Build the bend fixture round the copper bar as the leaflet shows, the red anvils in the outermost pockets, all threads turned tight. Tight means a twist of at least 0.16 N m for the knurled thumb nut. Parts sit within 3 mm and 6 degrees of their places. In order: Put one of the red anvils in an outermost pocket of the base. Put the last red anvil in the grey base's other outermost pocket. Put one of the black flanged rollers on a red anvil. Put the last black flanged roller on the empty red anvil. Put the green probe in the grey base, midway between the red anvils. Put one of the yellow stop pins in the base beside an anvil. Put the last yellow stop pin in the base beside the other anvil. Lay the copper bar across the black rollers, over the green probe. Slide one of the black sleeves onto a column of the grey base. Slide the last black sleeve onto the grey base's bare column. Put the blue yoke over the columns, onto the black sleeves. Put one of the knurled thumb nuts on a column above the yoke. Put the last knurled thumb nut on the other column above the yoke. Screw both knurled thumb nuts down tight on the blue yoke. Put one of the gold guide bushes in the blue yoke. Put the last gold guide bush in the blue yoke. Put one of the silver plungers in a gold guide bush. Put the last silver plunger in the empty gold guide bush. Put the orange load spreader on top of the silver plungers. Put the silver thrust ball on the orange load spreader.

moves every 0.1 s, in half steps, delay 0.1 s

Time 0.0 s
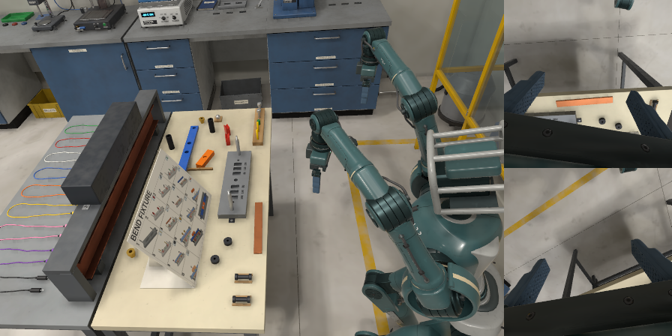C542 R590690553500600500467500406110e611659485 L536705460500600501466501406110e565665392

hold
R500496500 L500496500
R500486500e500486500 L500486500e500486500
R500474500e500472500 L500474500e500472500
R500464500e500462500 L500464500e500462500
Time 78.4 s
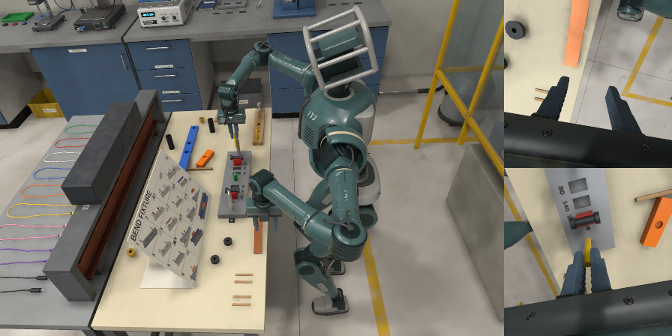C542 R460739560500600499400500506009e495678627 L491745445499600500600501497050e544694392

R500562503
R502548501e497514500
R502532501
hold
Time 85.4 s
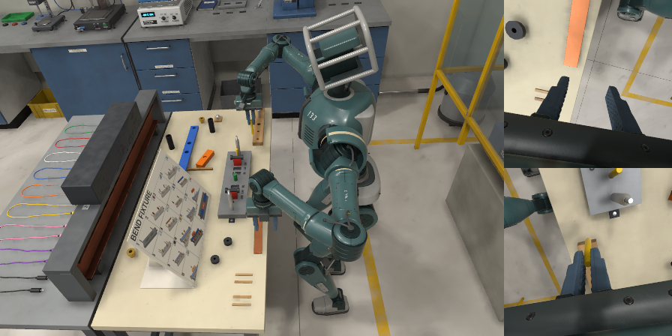C542 R477734576500600499400500506009e509676642 L490745445499600500600501497050e544694392

R474500397e426484420
R474500397
R472500396
R472500396
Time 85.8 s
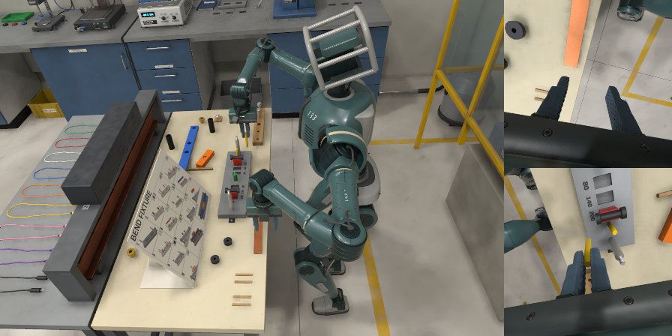C542 R471734553500600498400500506009e493673622 L491745445499600500600501497050e544694392

R474500397500500503500
R474502397
R474500397e471496400
R472500396
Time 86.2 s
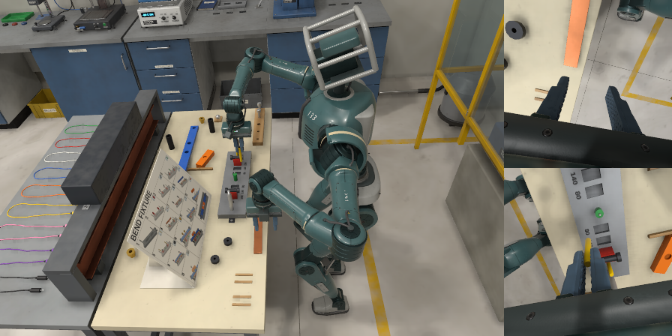C542 R466734530500600499400500506009e484673600 L491745445499600500600501497050e544694392

R474500397
R472510399
R473526404
R479552425
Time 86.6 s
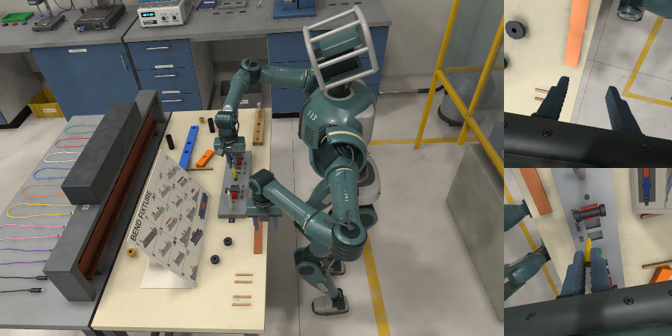C542 R460736507501600499400501506009e482676577 L491745445499600500600501497050e544694392

R485572446
R491564474
R495544493
R497524500
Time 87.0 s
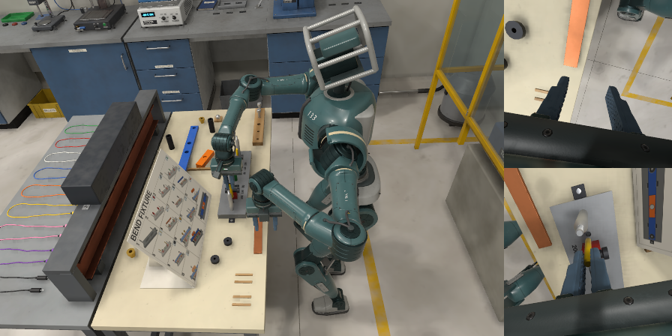C542 R458749497500600498400500507009e482684568 L490745444499600500600501497050e544694392

hold
R500500500
hold
hold
R502504501
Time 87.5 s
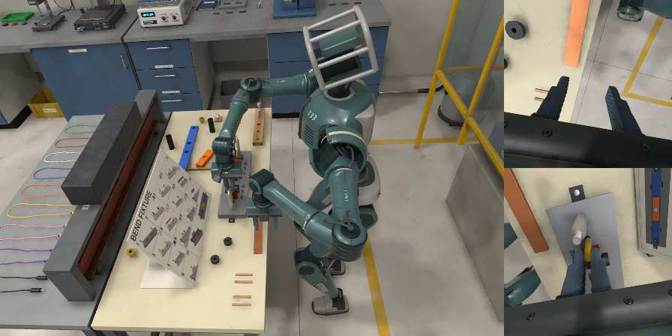C542 R458751497500600498400500507009e482685568 L491745445499600500600501497050e544694392

R503510503498500499500
R502514501
R500514500
R500514500
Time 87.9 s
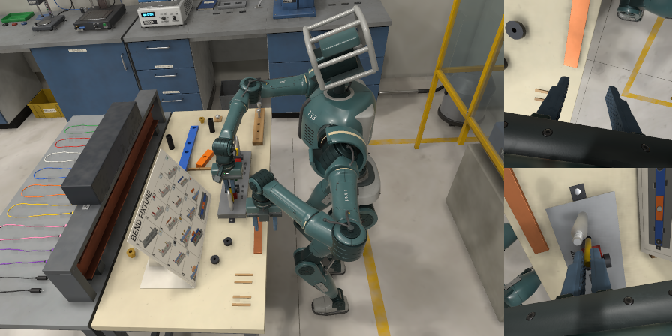C542 R458753497501600498400501507009e482686569 L491745445499600500600501497050e544694392

R500514500
R500512500
R500510500
R500506500
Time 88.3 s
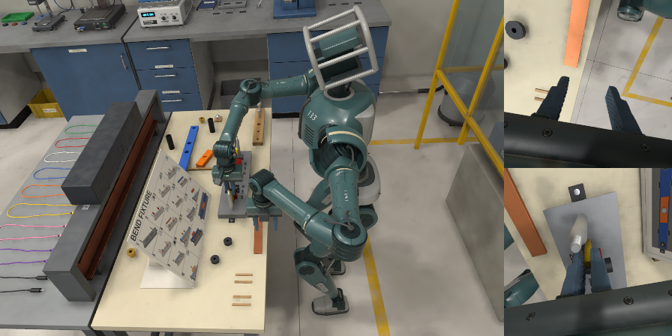C542 R458756497501600498400501507009e482688568 L491745445499600500600501497050e544694392

hold
hold
R500502500500500500515
hold
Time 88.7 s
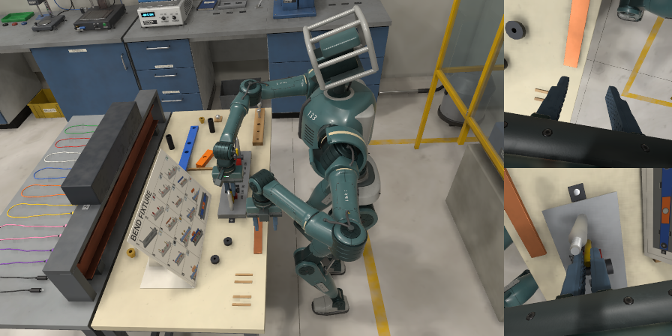C542 R458756497500600498400501507015e482688568 L491745445499600500600501497050e544694392

hold
hold
R500492500
R500478500
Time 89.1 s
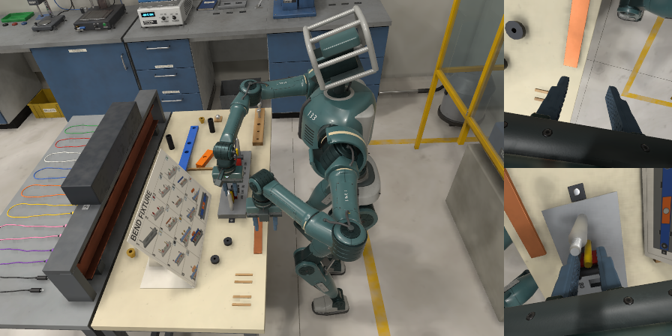C542 R458756497501600498400501507024e482688568 L491745445499600500600501497050e544694392

R498466506 L496502507
R496462517 L493506520
R489468541500500500524 L487512544
R482480571 L476520569
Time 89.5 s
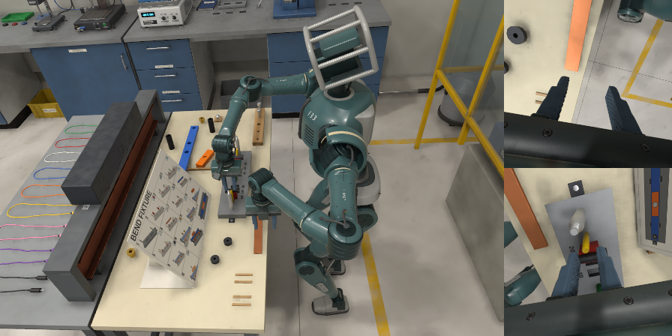C542 R457748501500600498400500506029e481683573 L489746449499600500600501497050e538690393

R476492594 L471526585
R474496603 L471532588
R475498602 L477532572
R475500602501500498500e511492580 L486528545e443484531
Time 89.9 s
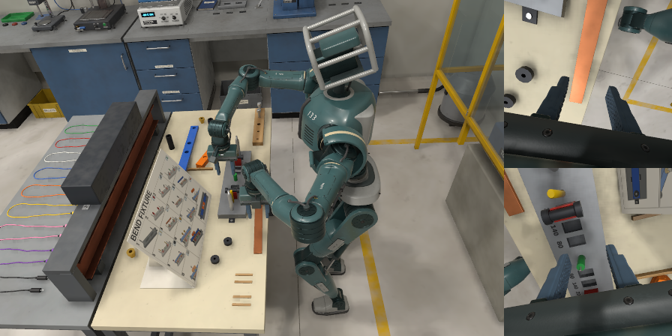C542 R451747523500600497400500506048e481682593 L483753467500600499600500497050e515682401

R475500602 L492520522
R475498602 L496508507
R475498602 L499500502503500500500
R475498602
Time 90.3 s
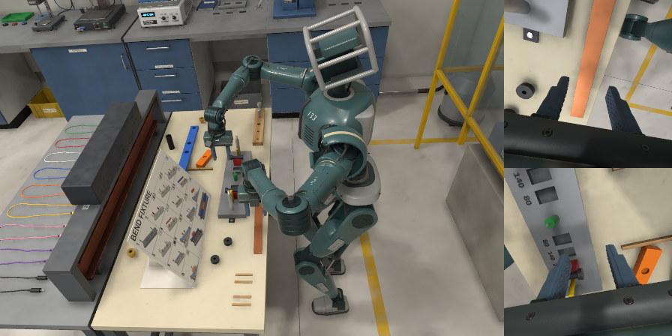C542 R445747546500600498400500506048e485681610 L482755470500600500600500497050e512681404

R474498600
R472500602
R474500603
R475500602
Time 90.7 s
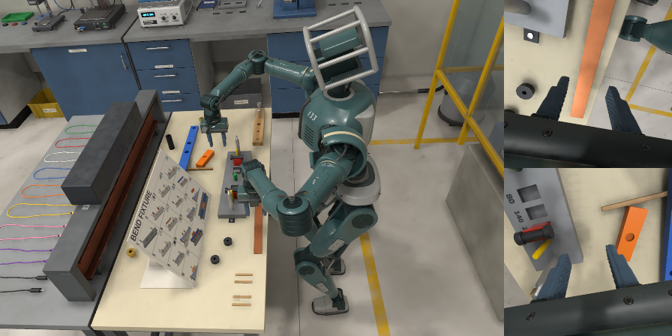C542 R439746568500600498400500506048e492682623 L482755470500600501600500497050e512681403

R474498603e525498539
R475498602
R474498600
R474500600
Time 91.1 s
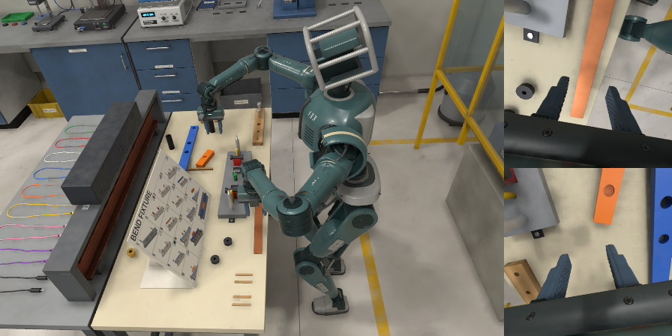C542 R434746591499600498400500506048e497683632 L482755470500600501600500497050e512681403

R472500602
R474498603
R474500600
R476506597503498500500
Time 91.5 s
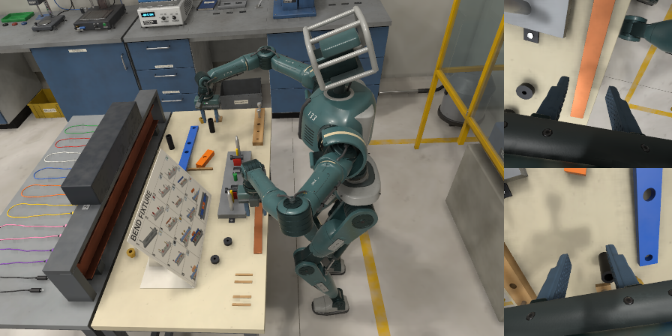C542 R428746614499600498400499506048e500685635 L482755470500600501600500497050e512681403

R480512580
R486516551
R492514525
R497506510
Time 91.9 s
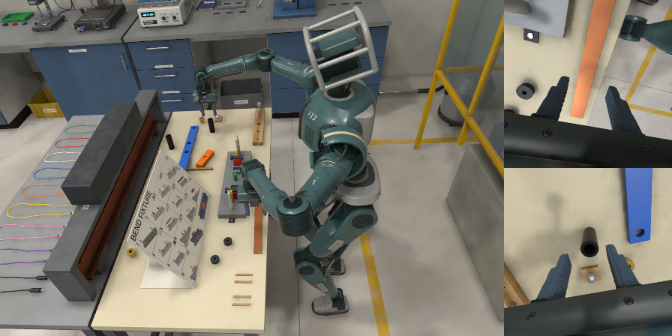C542 R424749626500600499400500506048e499688635 L482755470500600501600500497050e512681403

R499502502
hold
hold
L500510500
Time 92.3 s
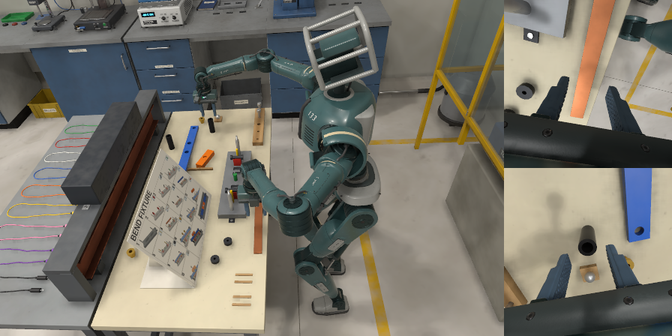C542 R424749626499600499400499506048e499688635 L482755470500600501600500497050e512681403

L500522500
L500542500
L500558500499498502500
L500566500
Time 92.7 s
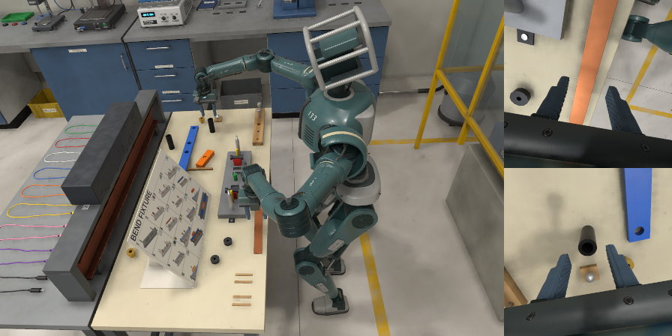C542 R424749626499600499400499506048e499688635 L482764470500600500600500497050e509684404

L500562500e486530504
L501546498e492528504
L500528500e495518503
L499512502
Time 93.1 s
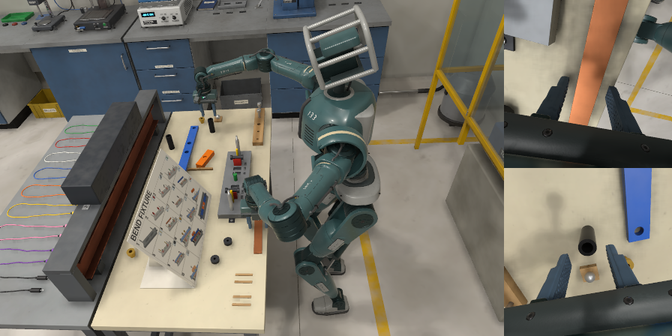C542 R424749626499600499400499506048e499688635 L482775470499600500600501498050e507690406

hold
L500502500500500500460
L500502500500500500460
L500502500500500500460
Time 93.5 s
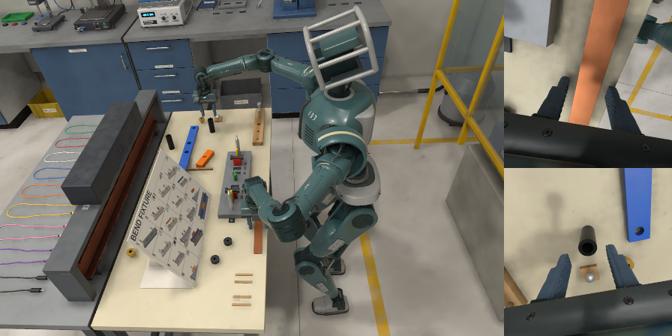C542 R424749626499600499400499506048e499688635 L482775470500600500600500497040e507690406

R500500500 L498502499500500500460
hold
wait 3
L498494499
L498478499
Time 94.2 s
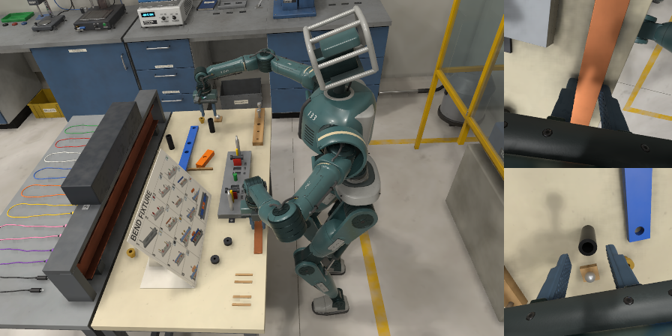C542 R424749626499600499400499506048e499688635 L482775470500600500600500497030e507690405

L496448507
L496418517
L491408536
L484416560500502500500e457454539
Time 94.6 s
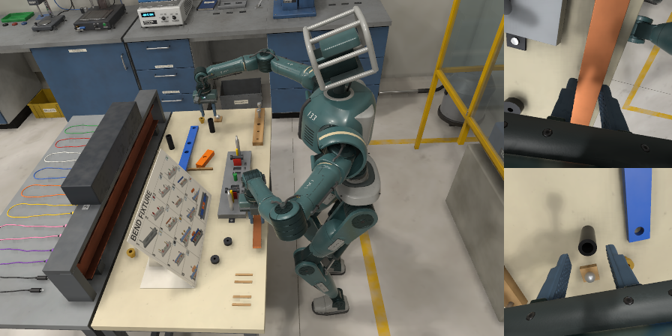C542 R424749626499600499400499506048e499688635 L481762472500600500600500498030e507685406

L479436581e435456563
L475458596e425466581
L474474600502502501500e430476584
L472476602e437482588
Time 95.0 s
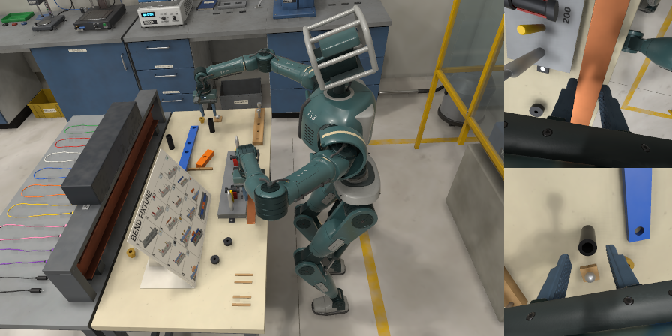C542 R424749626499600499400499506048e499688635 L477750491500600499600500497030e491677423

L472478602502502501500e445484594
L472478602e453486594
L471480601e460492594
L472484599500502500500e467496595
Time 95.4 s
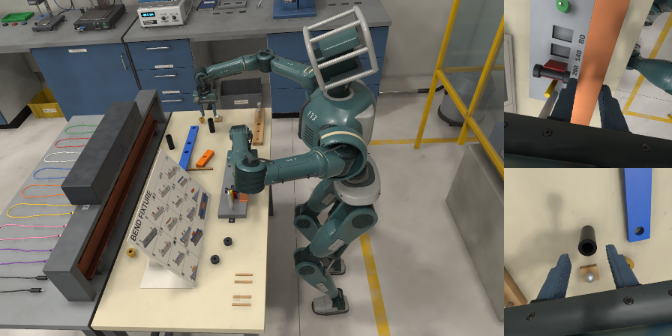C542 R424749626499600499400499506048e499688635 L470746513500600500600500495030e480674444

L479494581e477500580
L486504554502502501500
L491508526
hold
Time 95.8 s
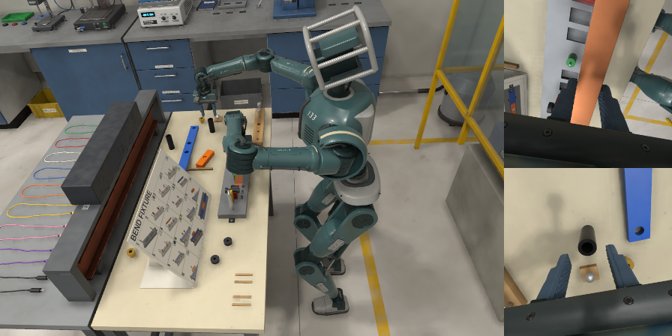C542 R424749627499600499400499506048e499688635 L466746529500600500600500494030e477675457

hold
hold
hold
L492498501
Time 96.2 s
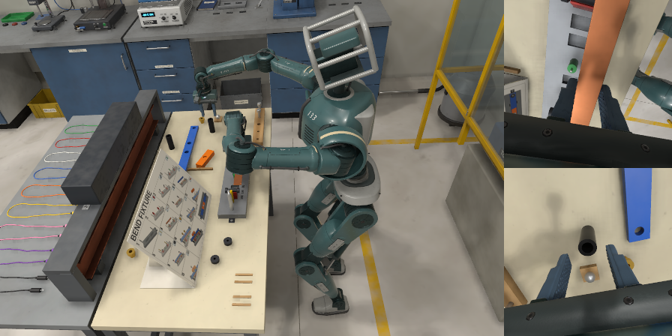C542 R424749626499600499400499506048e499688635 L466746529499600500600501494030e477675457

L483500502
L473508501
L465514502
L475520502
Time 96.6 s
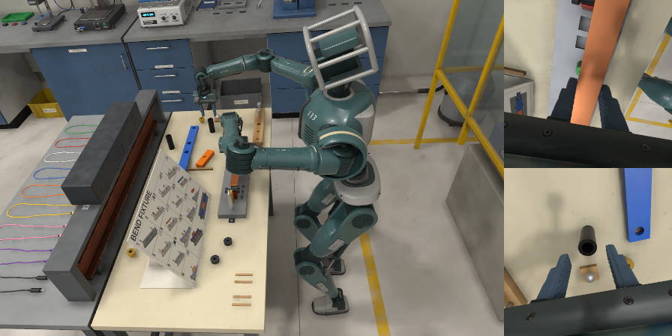C542 R424749626499600499400499506048e499688635 L460749530500600500600500494030e476677458

L492522501
L500518500
L500516500
L500514500
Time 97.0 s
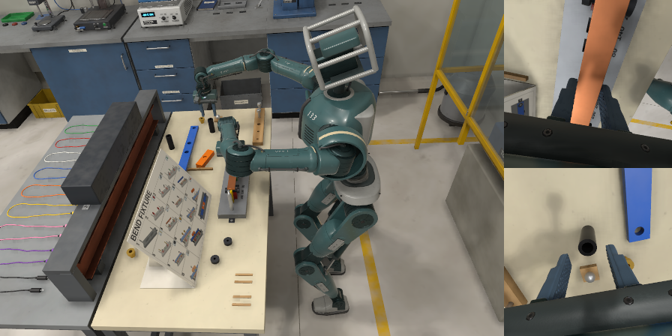C542 R424749626499600499400499506048e499688635 L459754530499600500600501494030e475680459

L500512500
L500510500
L500508500
L500504500
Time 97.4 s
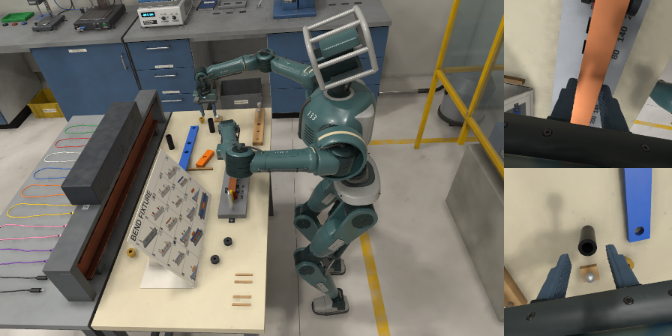C542 R424749626499600499400499506048e499688635 L459757530499600500600501494030e475682459

hold
hold
R500506500 L500502500500500500514
R501516498499502502500
R501528498
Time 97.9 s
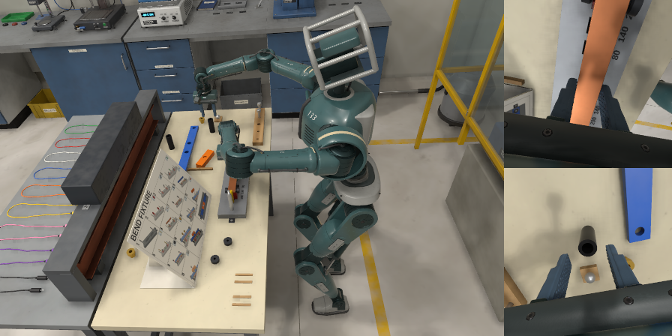C542 R424751626499600499400499506048e499688635 L459757530499600500600501494039e475682459

R500538500
R500542500
R501538498 L500498500
R500528500 L500484500
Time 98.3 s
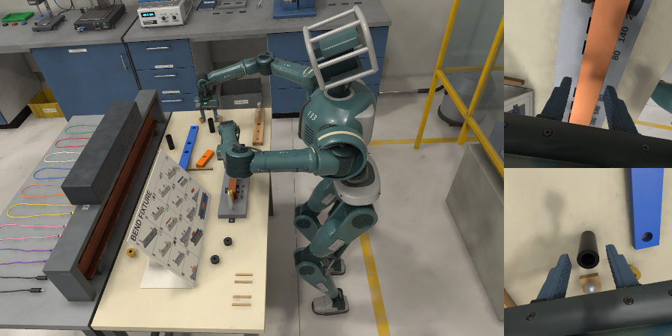C542 R425759626499600499400499507048e499692635 L459757530499600500600501494044e475682459

R500518500499500502460 L501468496500500500507
R500508500499500502460 L505450473
R500502500500500500460 L506438445
R500500500500500500462 L508442421
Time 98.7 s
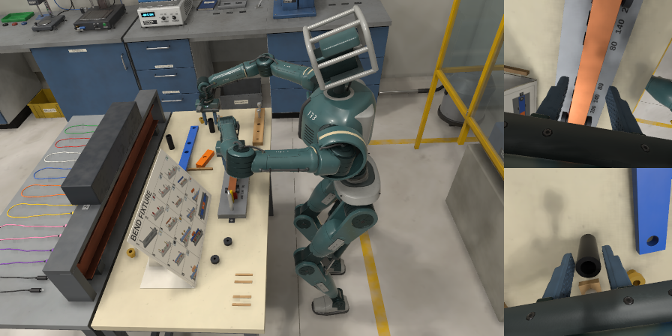C542 R424762626498600498400498507029e499693635 L460747524499600500600501494051e477677452

L512454408e535472412
L514460402e543476408
L512464401e548486408
L512466398e554496410
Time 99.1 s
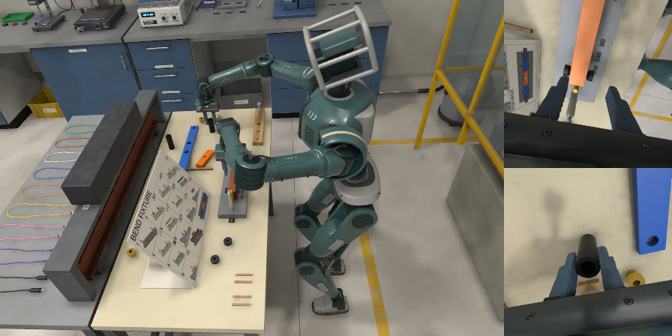C542 R425762626498600498400498507027e499693635 L462737503499600500600501494051e486672432

R501498498 L512466398e559498417
R503484497 L512466401e564502420
R506468490 L512466401e569502427
R521456465 L512466401
